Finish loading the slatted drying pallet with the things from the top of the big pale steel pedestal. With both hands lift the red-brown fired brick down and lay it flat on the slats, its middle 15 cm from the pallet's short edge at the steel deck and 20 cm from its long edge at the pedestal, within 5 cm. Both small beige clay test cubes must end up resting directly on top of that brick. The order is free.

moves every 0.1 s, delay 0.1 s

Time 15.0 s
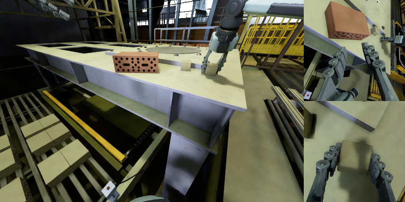C533 R576538379513591540595500470049e621499289 L437484352563556554569428495033e383521274

R486474505500498500500 L499506512494491499500
R478465507501496500500 L498509516492488499477
R471464509501495499500e475477511 L499511518490486498500
R465467511501494499500e471477513 L499512520490485498485
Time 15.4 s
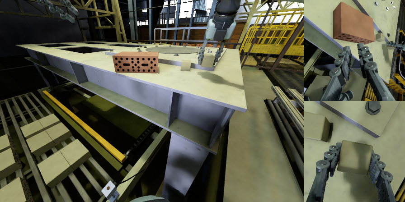C533 R567524382511591541597500474049e612492294 L437488359555561557566427515010e385518276

R461472512501494500500e469481515 L499513520490485498500
R460477513500494500500e467485516 L500513520491484498500
R458480514500494500500e465487516 L501514520492484498500
R456483514501494501500e465489515 L501514520492484498500
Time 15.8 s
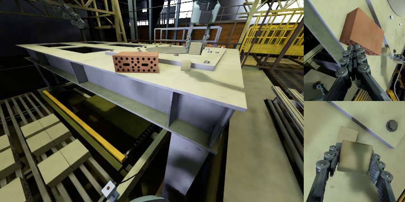C533 R549514387507591541599499484049e597484301 L436494368543568559557429541000e389516280

R455486514501494500500e464492515 L502514520493483498500
R455489514501493500500e462494515 L502514519493483498500
R454492515501493500500e460496513 L502515520493483498500
R454494515501494500500e458499512 L503516520494483498500
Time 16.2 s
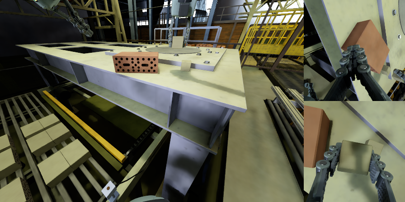C533 R528509394503591541600500494049e579482308 L437500377529574560541433562000e394514284

R454497515501494500500e457501512 L503516520495483498500
R454499514501494500500e456504510 L503516520496483498500
R455502514501494501500e455506509 L504516519496483498500
R459504514501494500500 L504515517497484498500
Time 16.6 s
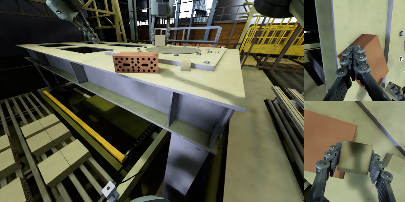C533 R508509400499591541600500503049e558483312 L439508386516578560521438575000e400513289

R470504510501496500500 L503510513498488499500
R481502506501498500500 L501506508499493499500
R492499503 L501502503
L501500500500499500500
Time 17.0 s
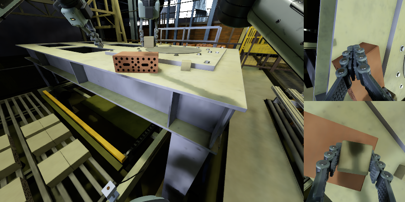C533 R498510403497591542600500507049e546486314 L439511390510579560510439579000e403513291

L500500500
hold
hold
hold
R500503501
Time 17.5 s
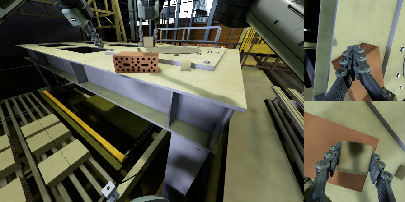C533 R498510403497591542600500507049e546486314 L439511390509579560510439579000e404513291

R499506502
R499511505
R498514506
R498512505
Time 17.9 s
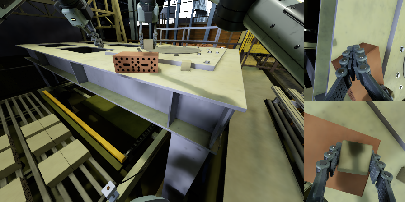C533 R498515405497591542600500507049e547489315 L439511390509579560510439579000e404513291

R499508504500499501523
R500503502
R500500500500500500500
hold
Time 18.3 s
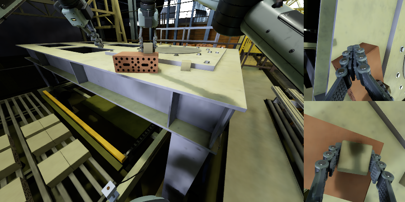C533 R497517406496591542600500508061e547490316 L439511390509579560510439579000e403513291

hold
hold
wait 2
R501494498 L501501502500499500500
R502485496500501500500 L501503504499497499500
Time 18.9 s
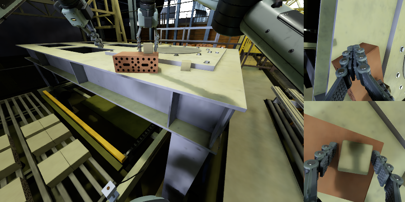C533 R497517406497591542600500508072e547489316 L439511390509579560510439579000e404513292

R503471492500502500500 L501504504499496499500
R505461489500503500500 L500503504500496500500
R510457485500504500500
R515457483500505500503
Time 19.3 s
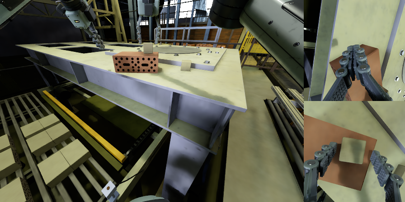C533 R499503402498591542600500504072e541484311 L440513392507580560505440580000e405512293

R521460483500505500500 L501500500
R527465484500505499505
R536476487500506499500e527482491
R541488490500507500506e544484493
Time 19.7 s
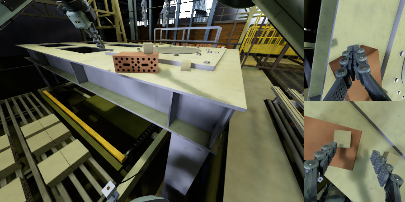C533 R510486395502591542600500496076e546476307 L440513392507580560505440580000e405513293

R545503492500506500500e556492495
R544515492499505500500e560499496
R541525493499506500500e558506495
R537532493499506500503e552509495
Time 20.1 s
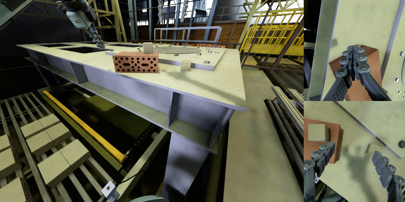C533 R529489391506590542599500487079e572475304 L440513392507580560505440580000e405513293

R532537494499505500500e545512495
R528539496499505501500e539514496
R524541497499505500500e532516497
R520540498499505500500e525515498
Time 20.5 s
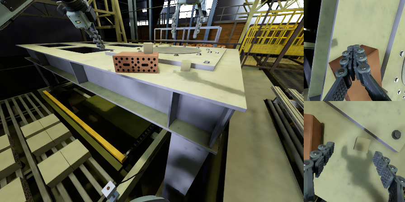C533 R543506389509590542598500478082e590481302 L440513392507580560505440580000e405513293

R513531499499504500500
R507518500500502500500
R503508499500501500500
hold
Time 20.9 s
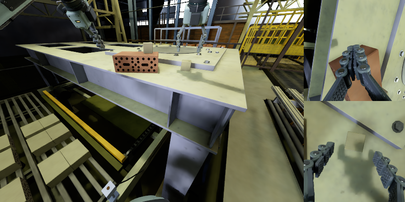C533 R549517389511590541596500474082e596485302 L440513392507580560505440580000e405512293

R500500500
hold
R500501501
R501507502
R501515505500500500497
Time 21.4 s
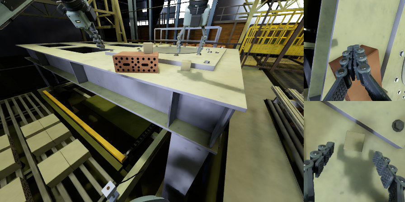C533 R549518389511590541596500473082e596485302 L440513392507580560505440580000e405512293

R503526510
R504534513
R504534513500500500492e503511506
R503528511500500500491e501508505
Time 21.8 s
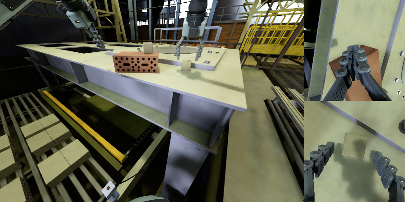C533 R550530394511591541596500473078e597491305 L440513392507580560505440580000e405512292

R502519508
R501512505
R501505502
R500501500
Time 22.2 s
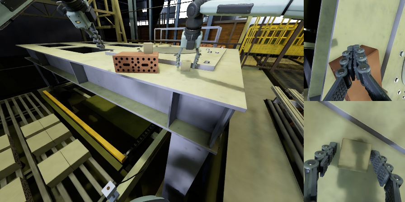C533 R551538397511591541596500473072e597493307 L440513392507580560505440580000e405513292

hold
R500500500500500500467
L500500500
hold
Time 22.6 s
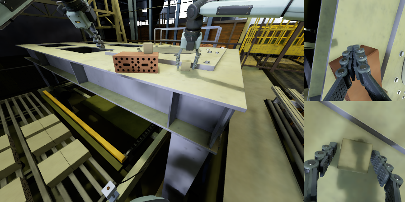C533 R551538397511591541596500473072e598493307 L440513392507580560505440580000e405513293

hold
hold
hold
hold
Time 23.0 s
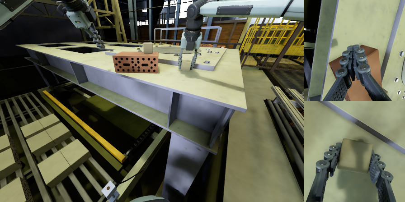C533 R551538397511591541596500473050e598493307 L440513392507580560505440580000e405513293

hold
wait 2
R498493500500499500500
R494485500
R487472499500498500500
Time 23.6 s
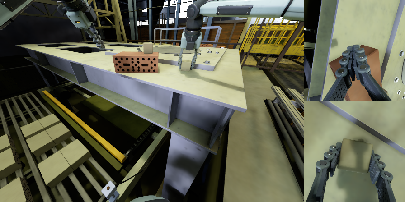C533 R550536397511591541597500474049e596492307 L440513392507580560505440580000e405513292

R480462498500497500500
R473460498501496500500e476482501
R468464499501495500500e472482502
R464468499500495500500e469486504
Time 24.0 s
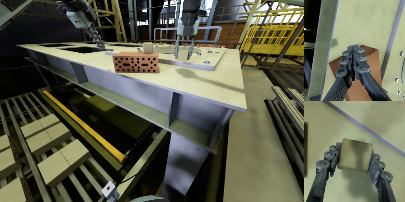C533 R540521396509591541598500479049e586485308 L440513392507580560505440580000e405512293

R460473498500495500500e466488504
R457477498501494499500e465490504
R454480497501494500500e464492504
R453485497501495500500e462495503
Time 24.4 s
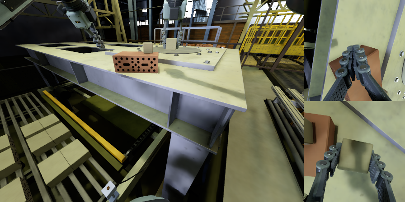C533 R522509395505591542599500488049e570481310 L440513392507580560505440580000e405512292

R453489498501495500500e461497503
R451493498500494500500e459500502
R451496498500494500500e459502501
R450501498501494500500e459505500
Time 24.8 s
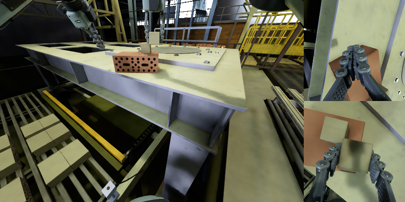C533 R501505394502591541600499496049e551481311 L440513392507580560505440580000e405512293

R451504498501495501500e460507499
R454507498501495501500e460509498
R458508498501495500500e462510497
R469508498501496500500e471508498
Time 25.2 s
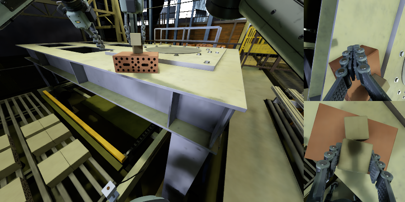C533 R479507393498591542600500504049e532485310 L440513392507580560505440580000e405512292

R481506499
R492502500500499501500
R498500500500499500500
hold
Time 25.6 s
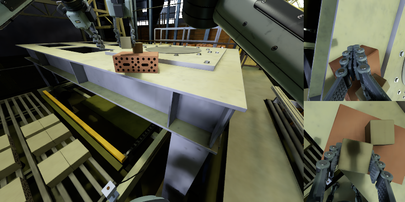C533 R472510393497591542600500507049e527487309 L440513392507580560505440580000e405512292

hold
hold
hold
R500502501
R499506502
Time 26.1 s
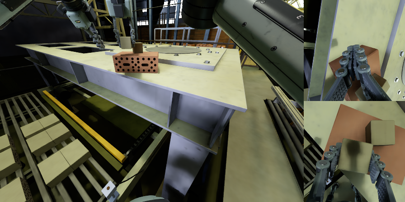C533 R472510393497591542600500507049e528487309 L440513392507580560505440580000e405512292

R498511504
R497514506
R497512505
R498509504500500500523
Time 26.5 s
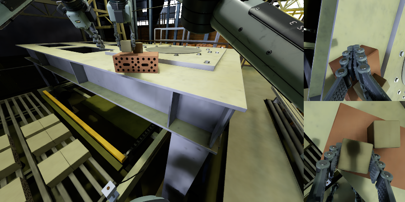C533 R471515395497591542600500507049e527490311 L440513392507580560505440580000e405513293

R499505502
hold
hold
hold
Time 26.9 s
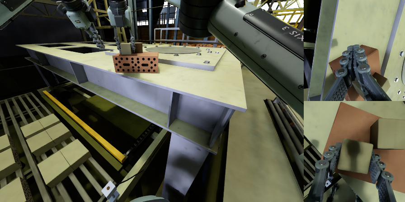C533 R471517395497591542600500507060e527490311 L440513392507580560505440580000e405513293

hold
hold
hold
R501492498500498500500 L502503501
R503483496500496499497 L505506503
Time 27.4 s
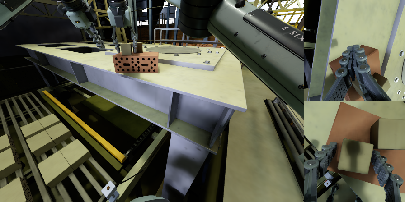C533 R471517395497591542600500508072e527490311 L440513392507580560505440580000e405513293

R506470493501493498500 L509511504
R508461491502489497488 L511514506
R513458490502486497500 L510512505
R516460491502484496483 L506508503
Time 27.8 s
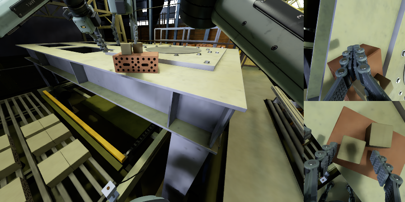C533 R474502392494590543598496522063e528484307 L444518394507580560505440580000e407515294

R521464494502483496500
R526469495502482495487 L500501501
R533476497502482495500e536484498
R537482498503483496486e545486500 L501500500
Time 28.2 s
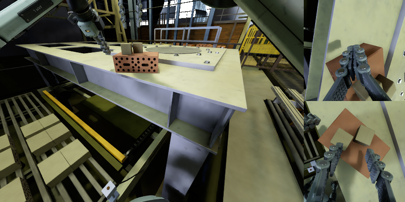C533 R484487389488589544588489547042e538477306 L445519395507580560505440580000e407516294

R540490499502483496500e549492502
R541497500502482496486e550498503
R542504502502482496500e550503503
R541511503502482495487
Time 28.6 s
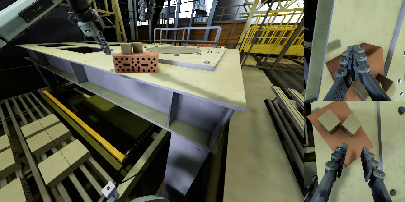C533 R502484389482588544571481568023e561476307 L445519395507580560505440580000e407516294

R538518504502482495500
R535523504502483496490
R532527504502483496500
R527531505502482495492
